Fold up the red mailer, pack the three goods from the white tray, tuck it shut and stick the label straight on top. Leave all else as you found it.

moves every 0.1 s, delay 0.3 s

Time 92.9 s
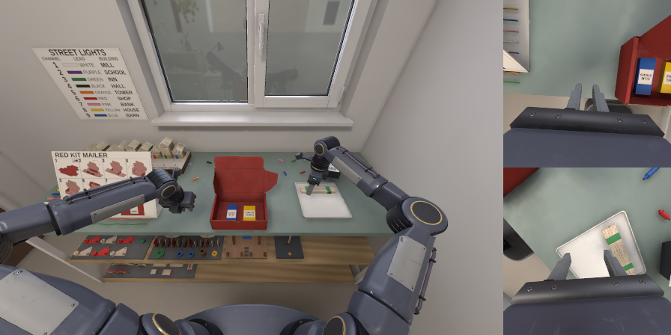C540 R566643381497600504542498591063e604596311 L434644354501595531600500499020e389564276 E500540

R530511521499482498500e479510515
R532515511500483497500e490509509
R522511504500489498500e496507503
hold
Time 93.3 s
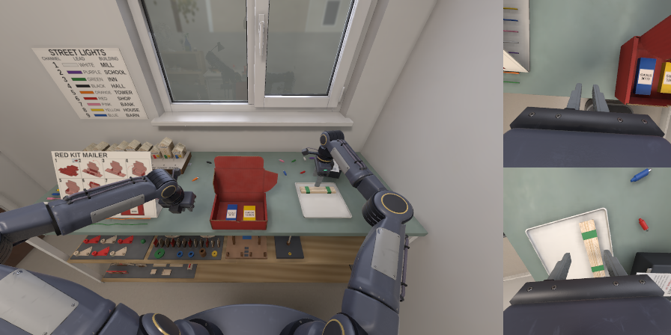C540 R578645396498600500517500599063e593600320 L434644353501595531600500499020e389564275 E500540

hold
hold
hold
hold
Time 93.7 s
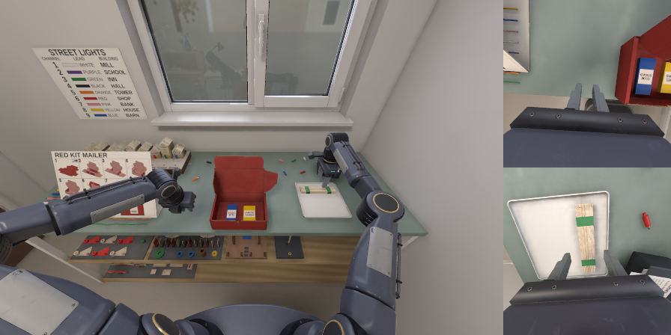C540 R587650399500600499500501600063e591602322 L434644353501595531600500499020e389564275 E500540

R499499499
hold
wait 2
R500519498500501500497
R500536498
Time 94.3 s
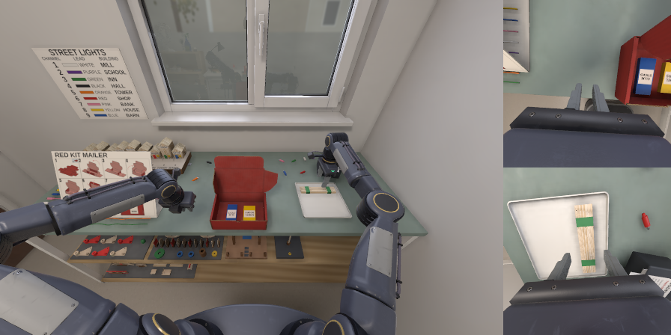C540 R586649399500600499500501600063e591602322 L434644353501595531600500499020e389564275 E500540

R500537498
R500525499501500500500
R500515499
R500509499
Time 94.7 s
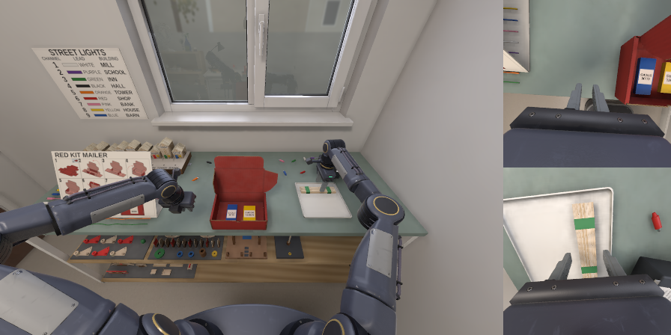C540 R587660399500600499501501600060e593606322 L434644353501595531600500499020e389564275 E500540

R500504499
hold
hold
hold
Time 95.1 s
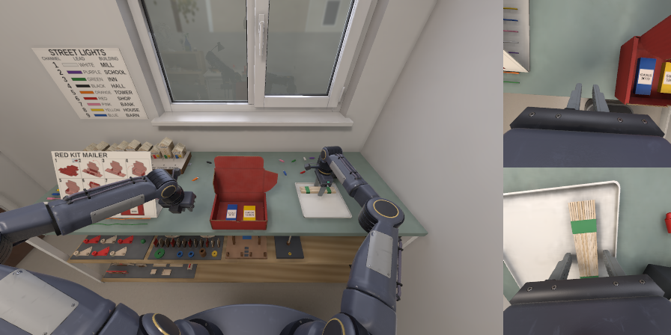C540 R586666399500600500501500600060e594609321 L434644353501595531600500499020e389564275 E500540

R500498499500500500460
R500499499500500500460
R500499499500500500460
hold
R500499499500500500460
R499499499500500500461
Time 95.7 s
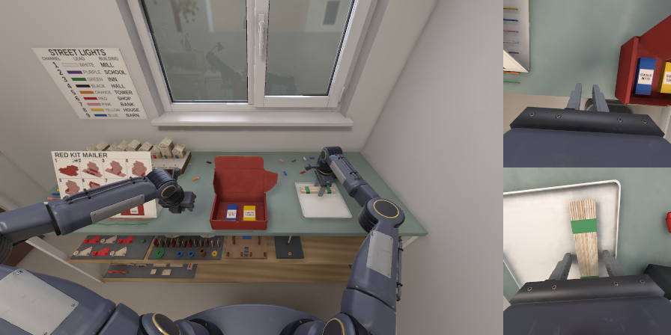C540 R587666399500600500501500600060e595609321 L434644353501595531600500499020e389564275 E500540

hold
hold
R497487499e498499500
R492467499
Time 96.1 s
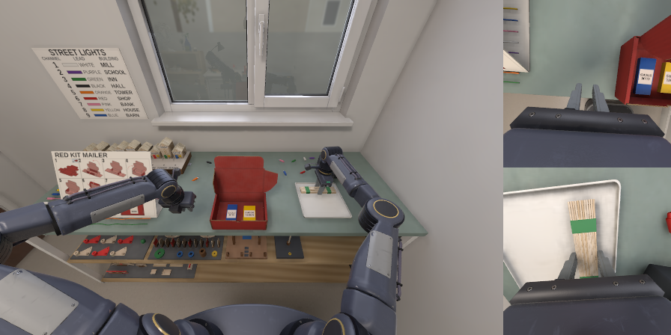C540 R587666399500600500501500600038e595609321 L434644353501595531600500499020e389564275 E500540

R484456496
R474460489
R467471478
R466481466e519489484
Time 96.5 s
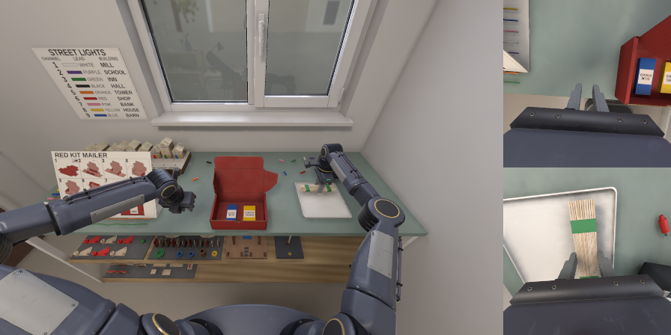C540 R585660399500600500501500600038e594607321 L434644353501595531600500499020e389564275 E500540

R468490458e523493481
R468492456e519492482
R467492455e515491484
R467492455e511491487
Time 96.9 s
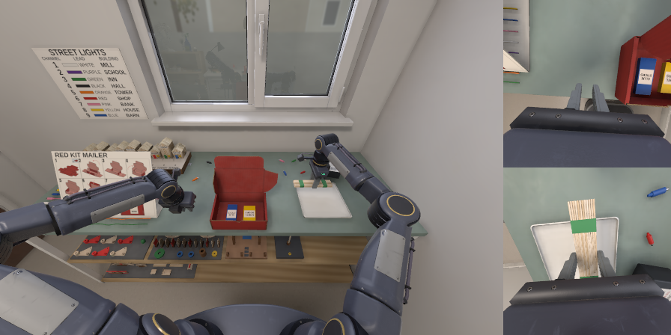C540 R572647390501600500501500600038e598599317 L434644353501595530600500499020e389564275 E500540

R464492458e505491492
R461493464e497491499
R456495471e490495507
R451497481e480497516
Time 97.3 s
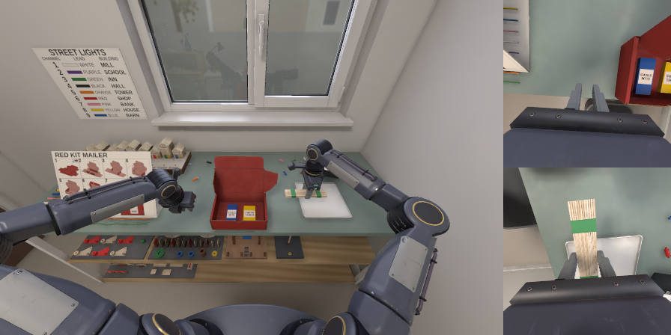C540 R558643372501600501501499600038e605595310 L434644354501595530600500499020e389564276 E500540

R446498488e471499523
R445498492e467499524
R445498493e464499523
R447498494e461499521
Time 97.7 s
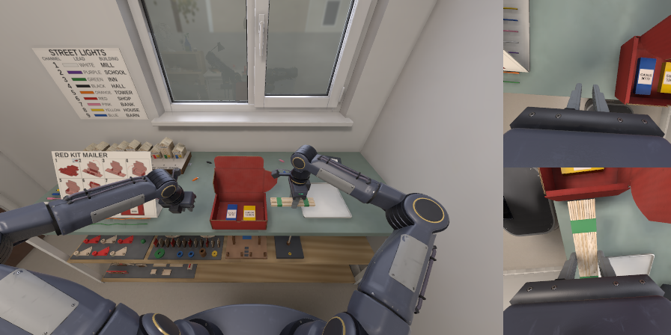C540 R539641360500600500501500600038e600592312 L434644354501595530600500499020e389564276 E500540

R446498495e458500520
R447498495e457501518
R447499495e455502516
R446501495e453503513
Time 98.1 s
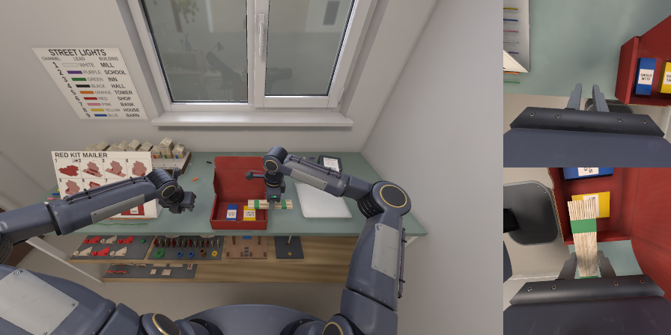C540 R516641357500600499501501600038e585591322 L434644354501595531600500499020e389564276 E500540

R458513499e463508510
R479533506e481519509
R494544508e495525508
R501543504
